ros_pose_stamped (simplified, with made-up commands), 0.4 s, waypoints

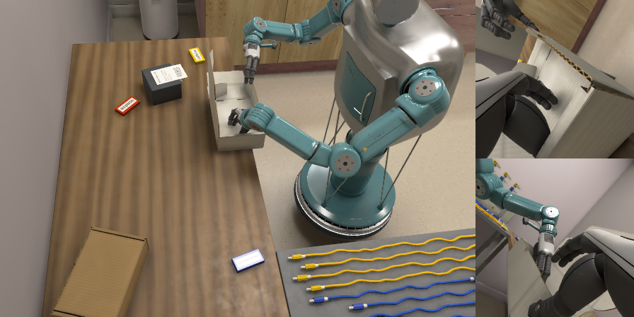R 472 -186 861, 32 61 -73, 34 64 69, 71, tips 16 4 125, 21 89 126, 4 92 125. L 586 -20 798, 34 -10 -93, 23 97 -2, 70, tips 15 -4 124, 20 -88 125, 4 -89 125. Base. Camera 976 913 1940, -25 -57 -79, -94 33 6
right_pose: {position: {x: 0.4721, y: -0.1855, z: 0.8606}, orientation: {x: 0.225, y: 0.902, z: 0.358, w: 0.087}}
right_gripper: {position: 0.0714}
right_thumb: {thumb_x: 0.0158, thumb_y: 0.0042, thumb_z: 0.1247}
right_index: {index_x: 0.0209, index_y: 0.0888, index_z: 0.1255}
right_middle: {middle_x: 0.0044, middle_y: 0.0923, middle_z: 0.1250}
left_pose: {position: {x: 0.5856, y: -0.0204, z: 0.7979}, orientation: {x: 0.113, y: 0.977, z: -0.032, w: 0.179}}
left_gripper: {position: 0.0704}
left_thumb: {thumb_x: 0.0151, thumb_y: -0.0036, thumb_z: 0.1241}
left_index: {index_x: 0.0202, index_y: -0.0885, index_z: 0.1251}
left_middle: {middle_x: 0.0041, middle_y: -0.0895, middle_z: 0.1254}
base: {forward: 0.0000, left: 0.0000, turn_left: 0.000}

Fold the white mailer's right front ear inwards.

right_pose: {position: {x: 0.5143, y: -0.1455, z: 0.8477}, orientation: {x: 0.101, y: 0.936, z: 0.334, w: 0.034}}
right_gripper: {position: 0.0699}
right_thumb: {thumb_x: 0.0149, thumb_y: 0.0041, thumb_z: 0.1247}
right_index: {index_x: 0.0206, index_y: 0.0881, index_z: 0.1252}
right_middle: {middle_x: 0.0044, middle_y: 0.0897, middle_z: 0.1250}
left_pose: {position: {x: 0.5876, y: -0.0175, z: 0.7782}, orientation: {x: 0.116, y: 0.978, z: -0.020, w: 0.173}}
left_gripper: {position: 0.0695}
left_thumb: {thumb_x: 0.0149, thumb_y: -0.0050, thumb_z: 0.1243}
left_index: {index_x: 0.0245, index_y: -0.0914, index_z: 0.1261}
left_middle: {middle_x: 0.0041, middle_y: -0.0892, middle_z: 0.1254}
base: {forward: -0.0001, left: 0.0000, turn_left: 0.000}
